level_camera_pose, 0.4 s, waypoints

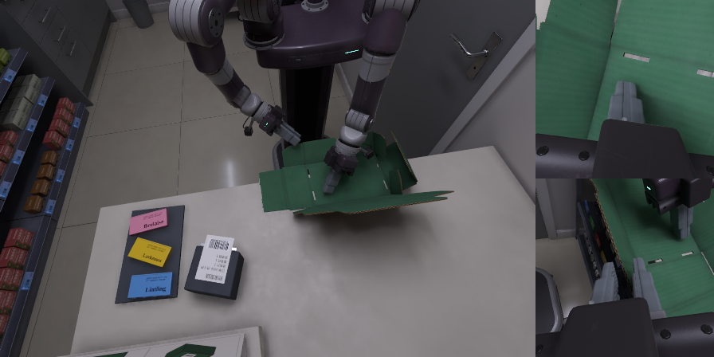R 30 674 528, 75 56 -35, -9 -44 -89, 20. L 124 725 370, -34 78 -53, -21 49 85, 0. Base. Camera 1605, -8 87 50, 100 9 0
R507668382575556465491456411020 L531681343466578447479549585000 B500500500

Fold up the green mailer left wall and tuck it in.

R497664377575562479461517409013 L531682342466578448479548585000
